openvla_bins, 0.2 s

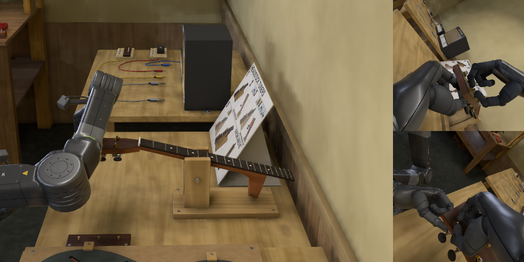R -294 42 1609, -2 92 39, -55 -34 76, 1, tips 17 34 106, 19 57 108, 6 43 73, -10 40 65, -21 39 58. L -307 62 1615, 97 -26 -4, 6 38 -92, 5, tips 14 -32 124, 16 -59 125, 7 -45 63, -10 -43 56, -22 -42 51. Base. Camera 865, 2 -92 -39

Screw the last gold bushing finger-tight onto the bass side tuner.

129 129 127 126 199 157 0 129 129 128 128 127 128 128 128 127 128 128 127 128 128 127 128 128 128 128 128 128 0 128 128 128 128 128 128 128 128 128 128 128 128 128 128 128 128 128 128
